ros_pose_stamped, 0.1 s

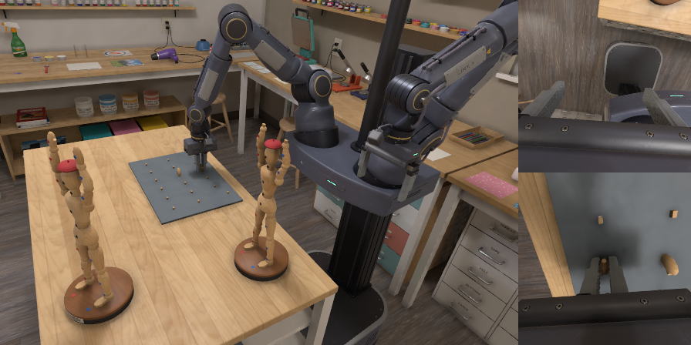R 396 -378 24, 0 0 -100, 100 -7 0, 12. L 240 255 265, 0 0 -100, 0 -100 0, 110. Base. Camera 919 642 707, -53 -67 -52, -81 58 7
right_pose: {position: {x: 0.3963, y: -0.3780, z: 0.0237}, orientation: {x: -0.731, y: -0.682, z: -0.001, w: 0.002}}
right_gripper: {position: 0.0115}
left_pose: {position: {x: 0.2400, y: 0.2547, z: 0.2655}, orientation: {x: 1.000, y: 0.000, z: -0.001, w: 0.000}}
left_gripper: {position: 0.1100}
base: {forward: 0.0000, left: 0.0000, turn_left: 0.000}

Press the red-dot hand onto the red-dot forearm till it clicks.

right_pose: {position: {x: 0.3962, y: -0.3778, z: 0.0360}, orientation: {x: -0.732, y: -0.682, z: -0.001, w: 0.002}}
right_gripper: {position: 0.0000}
left_pose: {position: {x: 0.2402, y: 0.2546, z: 0.2654}, orientation: {x: 1.000, y: 0.000, z: -0.001, w: 0.001}}
base: {forward: 0.0000, left: 0.0001, turn_left: 0.000}
